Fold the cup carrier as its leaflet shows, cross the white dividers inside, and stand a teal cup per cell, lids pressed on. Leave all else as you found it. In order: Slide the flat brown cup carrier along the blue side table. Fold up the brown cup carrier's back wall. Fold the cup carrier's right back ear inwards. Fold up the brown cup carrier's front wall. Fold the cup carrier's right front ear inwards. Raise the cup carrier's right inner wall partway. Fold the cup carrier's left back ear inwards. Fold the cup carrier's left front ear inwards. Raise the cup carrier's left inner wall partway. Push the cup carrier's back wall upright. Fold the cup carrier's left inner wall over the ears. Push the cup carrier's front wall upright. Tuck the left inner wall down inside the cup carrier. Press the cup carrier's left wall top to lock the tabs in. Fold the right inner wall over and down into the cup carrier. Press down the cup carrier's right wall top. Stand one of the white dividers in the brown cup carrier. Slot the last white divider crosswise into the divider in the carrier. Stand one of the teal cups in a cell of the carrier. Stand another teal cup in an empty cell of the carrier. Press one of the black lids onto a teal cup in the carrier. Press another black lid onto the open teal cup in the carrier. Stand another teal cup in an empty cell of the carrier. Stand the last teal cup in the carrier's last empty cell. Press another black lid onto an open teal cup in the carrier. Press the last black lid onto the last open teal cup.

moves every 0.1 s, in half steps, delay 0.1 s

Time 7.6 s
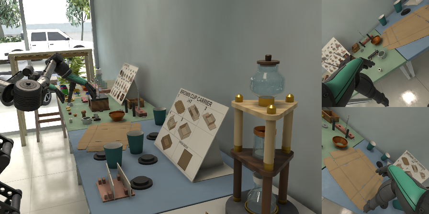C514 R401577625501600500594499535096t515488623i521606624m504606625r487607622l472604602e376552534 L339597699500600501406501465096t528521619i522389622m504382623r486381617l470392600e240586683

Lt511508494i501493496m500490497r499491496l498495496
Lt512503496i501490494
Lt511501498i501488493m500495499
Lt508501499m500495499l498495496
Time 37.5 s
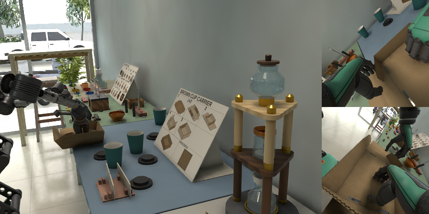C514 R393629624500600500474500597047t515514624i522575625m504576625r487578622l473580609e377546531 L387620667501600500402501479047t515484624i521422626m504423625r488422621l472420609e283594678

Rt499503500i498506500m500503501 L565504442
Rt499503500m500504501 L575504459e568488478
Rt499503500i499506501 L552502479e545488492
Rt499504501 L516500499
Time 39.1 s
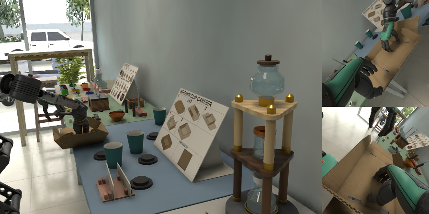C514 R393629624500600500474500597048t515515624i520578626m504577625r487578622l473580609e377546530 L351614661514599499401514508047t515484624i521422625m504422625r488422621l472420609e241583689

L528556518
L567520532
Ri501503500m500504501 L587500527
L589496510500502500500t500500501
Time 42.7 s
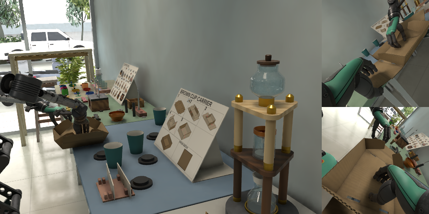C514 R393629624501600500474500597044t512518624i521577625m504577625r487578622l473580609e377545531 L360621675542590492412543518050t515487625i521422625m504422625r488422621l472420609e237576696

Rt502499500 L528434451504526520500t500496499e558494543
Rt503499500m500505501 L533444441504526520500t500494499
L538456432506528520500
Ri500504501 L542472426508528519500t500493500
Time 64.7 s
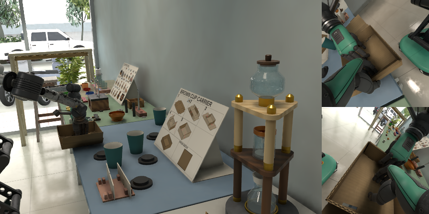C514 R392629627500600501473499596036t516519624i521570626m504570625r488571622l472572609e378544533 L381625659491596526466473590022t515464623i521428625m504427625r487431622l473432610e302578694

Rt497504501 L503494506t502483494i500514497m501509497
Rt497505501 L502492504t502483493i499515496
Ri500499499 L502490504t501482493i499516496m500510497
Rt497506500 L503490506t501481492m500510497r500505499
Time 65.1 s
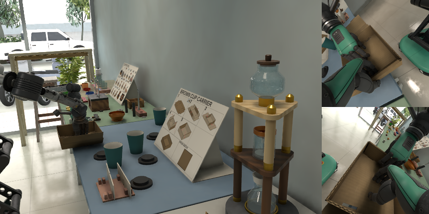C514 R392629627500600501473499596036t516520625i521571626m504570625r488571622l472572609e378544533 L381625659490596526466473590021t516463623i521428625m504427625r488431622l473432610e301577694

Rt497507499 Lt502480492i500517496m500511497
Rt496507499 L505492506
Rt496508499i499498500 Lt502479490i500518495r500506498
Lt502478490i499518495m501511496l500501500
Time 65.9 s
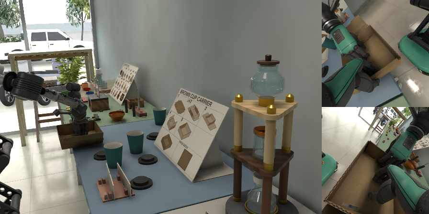C514 R392629627500600501473499596035t516520625i521570625m504570625r488571622l472572609e378544533 L380624660490596526466472590011t515459622i521432625m505432624r487434621l473432610e301577695

Rt495513498 L506490499t503476488i500519493r500505499l500502500
Rt495514498m500501501 L506490497t503476488
Rt496513498i500500501m500502501 L506490495t503475487i499518493m500508497r500504499l500502500
Rt498510498 L505490493t503474486m500508497r500504499
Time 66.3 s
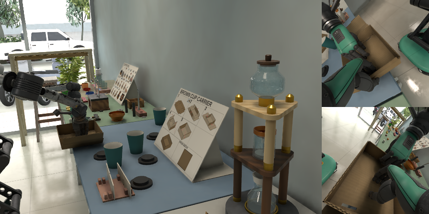C514 R392629627500600502473498596028t513525624i521568625m504568625r488571622l472572609e378544533 L380624660490596526466472590005t516456622i522436625m504436623r488437620l473434610e301577695

Rm500503501 Lt504473485i498519493l500502500
Rt500505499i499502501 Lt504472485m500509497r500504499
Rt501502500m500504501
Rt502500500i499504501 Lt504471484i500519492r501505499l500501500
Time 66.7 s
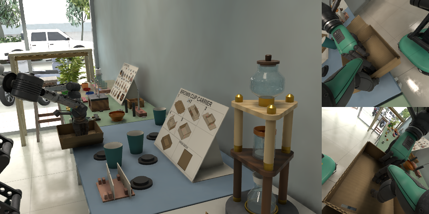C514 R392629627499600503473497596022t511531623i521567625m504568625r488571622l472572609e377545532 L380624660490596526466472590005t515456622i520437625m504437624r487437620l473436610e301577695

Rt503498500m500504501 Li500520492m501510496
Rt504496501i499505501m500504501 Ll500501500
Rt505495501 L506490495
Rt505494501i499506501m500505501 L506488497
Rt506492502
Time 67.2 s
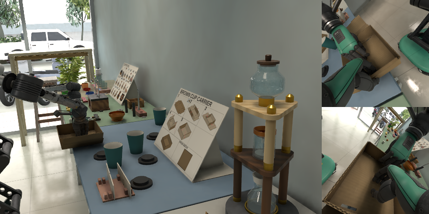C514 R392629627499600504472496596023t512531623i521567625m504569625r488571622l472572609e377545532 L380624660490596526466472590005t515457622i521437625m505437624r488438621l473437610e301577695

Rt506491502 L506490495
Rt506491502i499507502
Rt505490502m499505502 L505492493
Rt504490502i499507502
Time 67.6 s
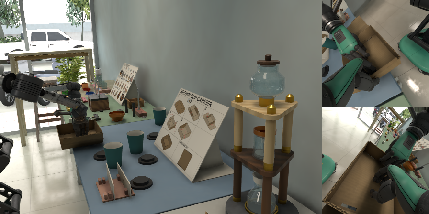C514 R392629627499600503472497596027t515527623i521568624m504570625r488571622l472572609e377545532 L381624660490596526466472590004t516457622i521437625m505437624r488438621l473437610e302577695

Rt504491502i499508502
Rt503492502
Rt502493502i500509502
hold
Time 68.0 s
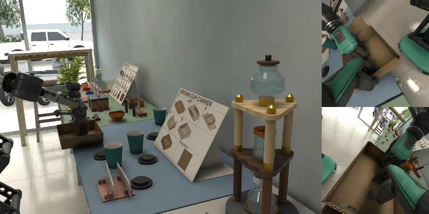C514 R392629627500600503472497596032t517522624i521568625m504571625r488571622l472572609e377545533 L381623660490596526466472590004t515457623i521437625m505437624r488438621l473437610e302577695

Rt500494502i500510502m500503502 L504490496
Rt500495501 L504490498
Rt499497501m500502502 L504490498
Rt498498500i499511502 L504492496
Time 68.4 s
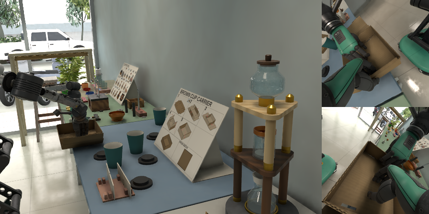C514 R392628627500600502473498596034t518521625i521568625m504571625r488571622l472572609e378545533 L381623660490596526466472590004t515457623i521437625m505437624r488438621l473437610e302577695

hold
Rt497499500
Ri500512502 L505492493
Rt496500500m500501502
Rt496501500i500513502
Rt495501500
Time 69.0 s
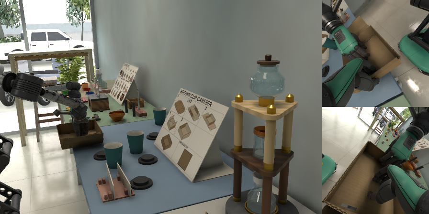C514 R392628627500600503473497596034t517521625i521568625m504571625r488571622l472572609e377545532 L381623660490596526466472590004t515457623i521437625m505437624r488438621l473437610e302577695

Rt495502500i500514502 L504492496t504473486i499518493m500509496r500505498l500501500
Rt494503500m501500502 L504500496t503479490i499514495m500507497r500504499
L504508496t503483493i499512496m500506498
Rt493503499i500513501 L504512496502500502500t502486494i499510497m500505498r500503499
Rt493503499i500507500m500499500 L504514496506500503500t502487495i499508498m500503499
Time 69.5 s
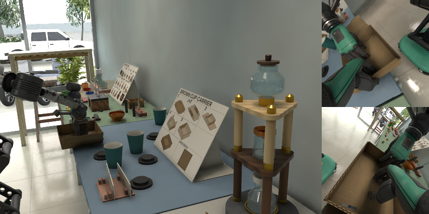C514 R392629627500600502473498596040t517521625i521580627m504572627r488571622l472572609e378545533 L381625660490596527466471589005t516459623i521438625m504438624r488439621l473438610e302577694

Ri500495499m500499500 L504514496512500505500t502487495i500507498
Rt492505499i500491499m500499500 L504518496517500507500t502488496i500506498m500502499r500501500
Ri500489499 L504522496517500509500t502488496i500505498m500501499
Rt492506499i500490498m501498499 L504522498517500509500t501488496r500500501
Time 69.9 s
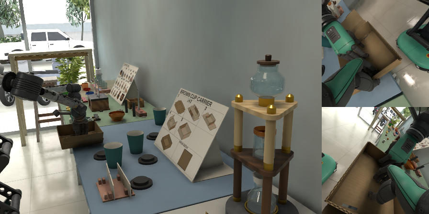C514 R392629627500600501473499596038t516521624i521576626m504571626r488571622l472572609e378544533 L381626659487592536467461586007t516461624i521439624m504439623r488440620l473438610e305576692

Ri500491498 Li499503499
Ri500492498 Lt501487496m500499501
Rt494506499i500499500m500499500
Ri500502501 L502518500
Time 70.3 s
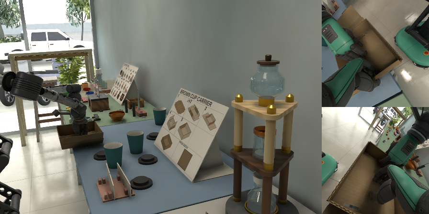C514 R391629626500600500473500596031t515523624i521567624m505570625r488571622l472572609e378544533 L381626659486591540467458585008t516462624i521439624m504438623r488440621l473438610e306576692

Rt494506500 Li500502500
Lt500492498
L504514498t500499500i500501500
Ri500502501m499500501 L504510496500500504500t500501500i500499500m500499500r500499500l500499500
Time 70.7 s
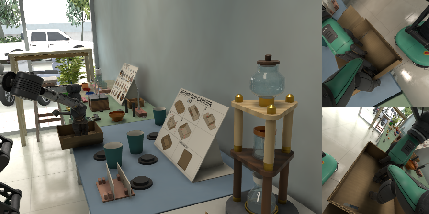C514 R391629626500600500473500596030t515524624i521569625m505569625r488571622l472572609e378544533 L381626659486591540467458585010t516464625i521439624m504438623r488440621l473438610e306576692

Ri500502500 L504506498494500501500t500500499i500498500m500498500r500498500l500498500
Ri500503500 L502500502486500497500t500500499i500497500m500497500r500497500l500497500
L500494504477500492500t500500499i500497500m500497500r500497500l500497500
Ri500501500 L500492504477500492500t500509500i500492501m500493501r500492500l500491500
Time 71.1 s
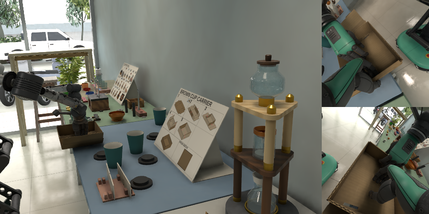C514 R391629626500600500473500596032t515524625i521571625m504569625r488571622l472572609e378544533 L381625659490596528465471589016t516466624i521436624m504435623r488437621l473435610e303577693

Ri500499500m500501500 L502496504488500497500t500512500
L504504504496500500500t500510500i500496500m500496501r500494501
Rm500502500 Lt499504500
Rt494505499 Li500501500m500500501
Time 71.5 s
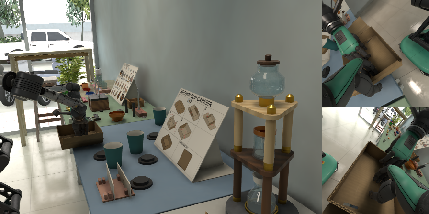C514 R392629626500600500473500596031t515524625i521570625m504569625r488571622l472572609e378544533 L381624659491597524465474590032t515477624i521430625m504430624r488430622l473428610e301578694

hold
Ri500499500
L504504504
Li500499500
L504504504
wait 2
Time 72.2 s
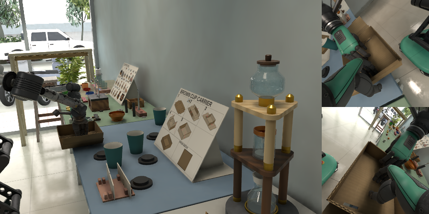C514 R392629626500600500473500596032t515524624i521570625m504570625r488571622l472572609e378544533 L381625659491597524465474590031t515476624i521430625m504430625r488430622l473428610e301578694

Rt494503499i500501500m500504500r500502500l500502500 L502478504490500497500
Rt494502499i501502500l500503500 L501452506481498494500
Rm500505501 L501446512475498492500
Rt494501500i500503501l500501500 L499456514473498490500
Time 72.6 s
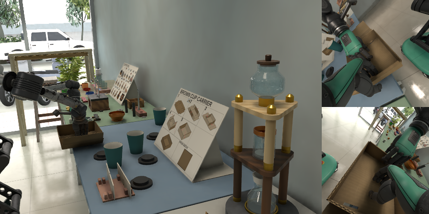C514 R392629626500600500473500596033t515523624i521570625m504572625r488572622l472575609e378544533 L380618659495599515464484592032t515476624i521430625m504430625r488430622l473428610e298577697

L496474520469498489500
Rt494500500i500504501 L494492525467500489500
Rt494500501 L494502529467500489500
Ri500505501 L494506527469500489500
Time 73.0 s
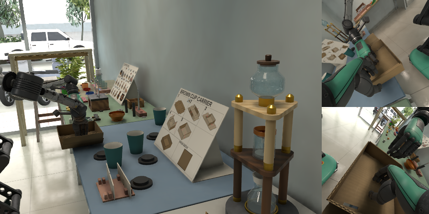C514 R392629626500600501473499596034t515523624i521570625m504573625r488573622l472575609e378544533 L379612663504600492463509593032t515476624i521430625m504430625r488430622l473428610e289579700

Rt494499501 L499518516479500494500
Ri500505501 L503534508
L504536502
Rt494498501 L504532500
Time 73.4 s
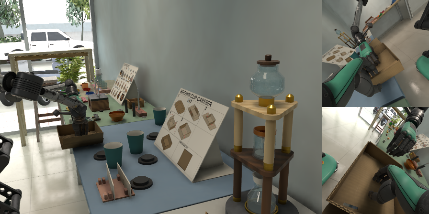C514 R392629626500600500473500596035t515523624i521571625m504573625r488573622l472575609e378544533 L378616665508598480464522591031t515476624i521430625m504430625r488430622l473428610e287581699

L504540502502500502500
R502526498t495497500 L502548502i500500501m499499501
R504490498t496497500i500503500m499500500 L502548504
R504448498t497496500e502468478 L502548504m499499502
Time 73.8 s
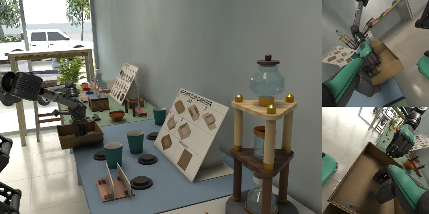C514 R391628626500600500473500596039t512522625i521575626m504575626r488573622l472575609e378544533 L378616665510597477465525590031t515476624i521430624m504430624r488430622l473428610e286581698

R506508503500500502500t501498500i500499499m500498499 L508504503500500502500t500501500i500498502m499498502r500498500l500498500
Rt503500500i500497500 L506504501i499498502m499498502
Rt504501500i500497500
Rt503502500i500498500 Lt500501500i500500499m500499501
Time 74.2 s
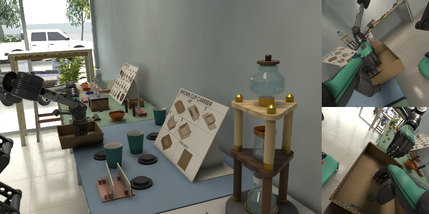C514 R392628626499600500473500596039t513520625i521574626m504573625r488573622l472575609e378544532 L380617665510596475465526590034t515477624i521428626m504428625r488428622l473426610e287581698

R498506498
R500502500
R500468502
R500426502 Lm501501500
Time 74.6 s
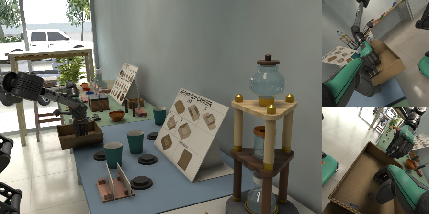C514 R392628626499600500473500596037t515521625i521572626m504573625r488573622l472575609e378543532 L380617665510597477465525590034t515478624i521428625m504428625r488428622l473426610e287581698

R500404500
R500402498e502448482 L498502500
R500402498e500448482 L494482501512500505500
R503406494e498456482 L490458497525498510500m500501500
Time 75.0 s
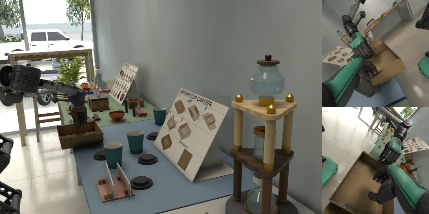C514 R392608626500600501473499596037t515521625i521572626m504573625r488573622l472575609e378532527 L379616665509597478464524590034t515478624i521428625m504428625r488428622l473426610e287580699

R515434467502498502500 L503456468527494512500
R528466433506496501500 L518472430523492510500
R539494412508494503500 L530486405519490508500
R542508406508494503500 L531496399515488507500
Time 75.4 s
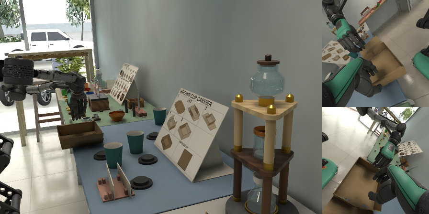C514 R396595616499600503471497596037t515521625i521572626m504573625r488573622l472575609e374531516 L381609656502600496459504591034t515478624i521428625m504429625r488428622l473426610e295579697

R542512408508494503500e471512448 L520500432508492503500
R540512410508494503500e472508456 L508500475
R538512410508494503500e472510460 L500500498500500500500
R538512410508494503500e477510470
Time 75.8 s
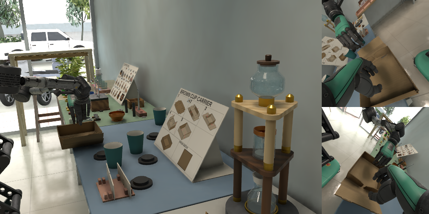C514 R406598594496599511466488593037t515521625i521572626m504573625r488573622l472575609e367533505 L384609644500600502455498589034t515478624i521428625m504429625r488428622l473426610e300579693

R540514408506494503500e482510477
R540512410506496503500e486506483
R527510439504498502500
R510502479502498500500
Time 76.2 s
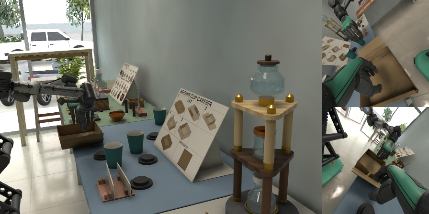C514 R413601576494598516464483592037t515521625i521572626m504573625r488573622l472575609e364535501 L384609644499600502455498589034t515478624i521428625m504429625r488428622l473426610e300579693

hold
R498500502
hold
hold
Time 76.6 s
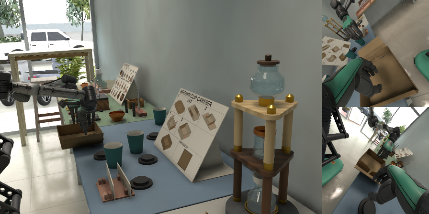C514 R413600576494598516463483591037t515521625i521572626m504573625r488573622l472575609e364535501 L384609644500600502455498589034t515478624i521428625m504429625r488428622l473426610e300579693

hold
L496498498
hold
L498498498
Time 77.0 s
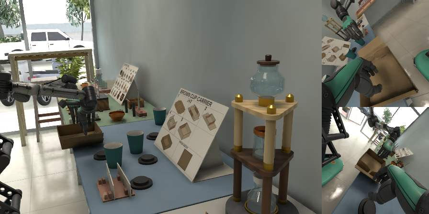C514 R413600576494598516463483591037t515521625i521572626m504573625r488573622l472575609e364535501 L384609644500600502455498589034t515478624i521428625m504429625r488428622l473426610e300579693

hold
hold
Rt500504500i500505500m500505500r500506500l500505500
Rt500513500i500517500m500514501r500516501l503505500
Ri500517500m500515501r500517501l503507500
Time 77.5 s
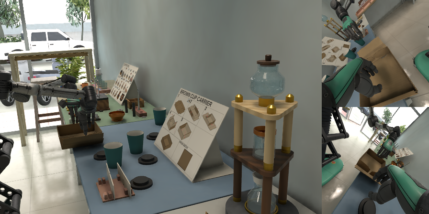C514 R413600576494598516463483591039t515528625i521582626m504582626r488583623l474580609e364535501 L384609644500600502455498589034t515478624i521428625m504429625r488428622l473426610e300579693

Ri500515500m500515501r500516500l502506500
Ri500510500m500511500r500510499l500506499
Rm500508499l499506499
Rl499506499
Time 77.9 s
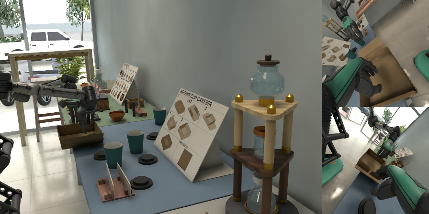C514 R413600576494598516463483591046t515534625i521595626m504595626r488595622l475586609e364535501 L384609644500600502455498589034t515478624i521428625m504429625r488428622l473426610e300579693

Rl499504500
Rl499503499
Rl499505499
Rl499506498
Rl499503499
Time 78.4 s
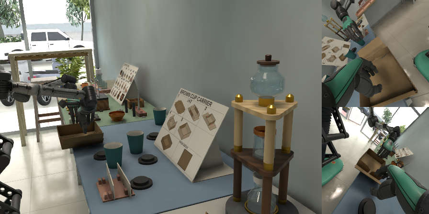C514 R413600576494598516463483591047t515534625i521596626m504596625r488596622l473596607e364535501 L384609644500600502455498589034t515478624i521428625m504429625r488428622l473426610e300579693

Rl499502499
hold
hold
R500500502l500500501
hold
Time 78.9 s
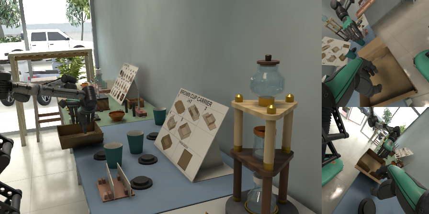C514 R413601576494598516463483591047t515534625i521596626m504596625r488596622l472597606e364535501 L384609644500600502455498589034t515478624i521428625m504429625r488428622l473426610e300579693

Rl501500500
Rl500501500
hold
R500498498 L500518500
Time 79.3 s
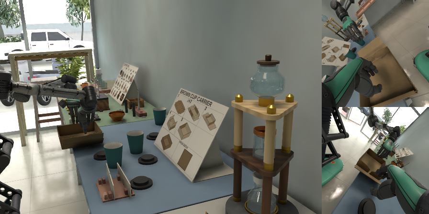C514 R413601576494598516463483591047t515534625i521596626m504596625r488596622l473597606e364535501 L384609644500600502455498589034t515478624i521428625m504429625r488428622l473426610e300579693

R501496494 L504552500498500500500
R501494492 L504574500
R503494492 L502576500
R503494494 L500566500
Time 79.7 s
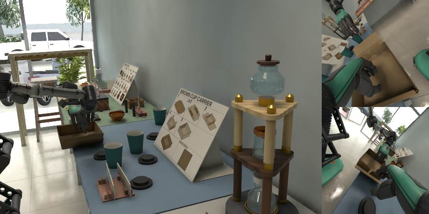C514 R414600575494598516463483591047t515534625i521596626m504596625r488596622l472597606e364534501 L385622644499600501455499589034t515478624i521428625m504429625r488428622l473426610e298582691

R503494494 L500550498
R501494492 L500536498
R501496492 L500530500
R501496494 L498530502m500498500
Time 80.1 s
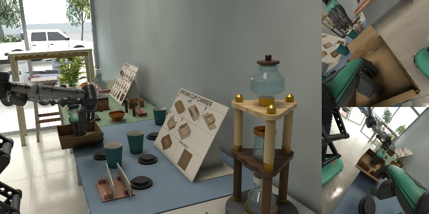C514 R414598573494598516463483591047t515534625i521596626m504596625r488596622l472597606e363534500 L385629643500600501455499589034t515479624i522430625m504430625r488428622l473426610e297584689

hold
hold
Lt500497500i499499501m500500501
Lt501492499i499502500m500501500
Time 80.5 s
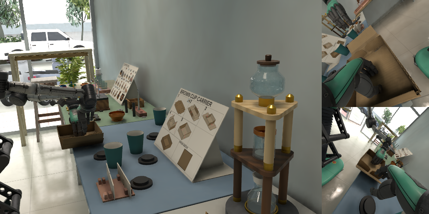C514 R414598573494598516463483591047t515534625i521596626m504596625r488596622l472597606e363534500 L385629643500600501455499589034t515480624i521430625m504430625r488428622l473426610e298584689

Lt501486498i499504500m500503500
R504502502 Lt501485497i499505499
R508502503 Lt501486498
Lt501490499i500504500
Lt501497500i500502500m500498500
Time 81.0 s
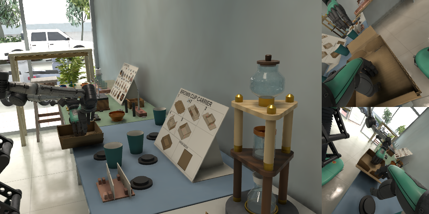C514 R414598573494598516463483591047t515534625i521596626m504596625r488596622l472597606e363534500 L385629643500600500455500589024t515472623i521432624m504433624r488428622l473426610e298584689

Lt500500501i500500501m500498501
Lt500501501m500497501
R504508502 Lt500503501i500499501
R504540502 Lt500504501
R502572502
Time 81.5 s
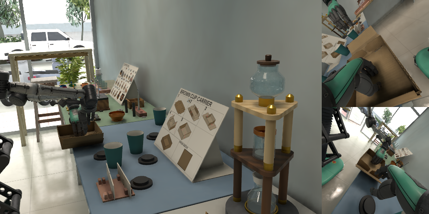C514 R414602573494598516463483591047t515534625i521596626m504596625r488596622l472597606e364536501 L385629643500600500455500589025t515471623i521432625m504431625r488428622l473426610e297584689

R500580504 Lt500505501i500498501
R499568512500502500500e510520517
R492532529502502502500e507508513
R486494543506500503500e503500506
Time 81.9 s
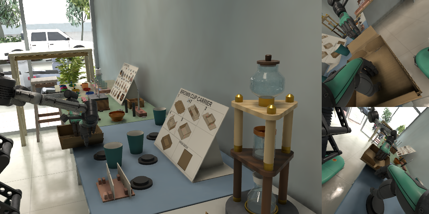C514 R413614577493598518464481591046t515534625i521596626m504594625r488596622l472597606e366540505 L385629643500600500455500589025t516472623i522432624m504431625r488428622l473426610e297584689

R484478548510500503500e502498502
R482480550510500505500m500504501
R481488554513500507500i500500499m501506501
R483490554513500507500m501506501
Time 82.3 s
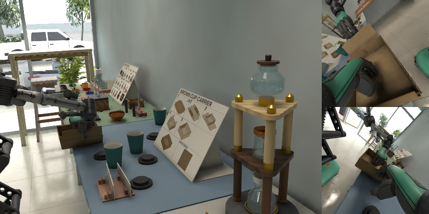C514 R409610586490596526465472589048t515534625i521596626m504597626r488596622l472597606e366540505 L385629643500600500455500589025t516472623i522432624m504431625r488428622l473426610e297584689

R481498554512500505500
R481502554512500505500m500499500
R482508550515498507500m500494499
R486514545517500507500m499494499e499540516
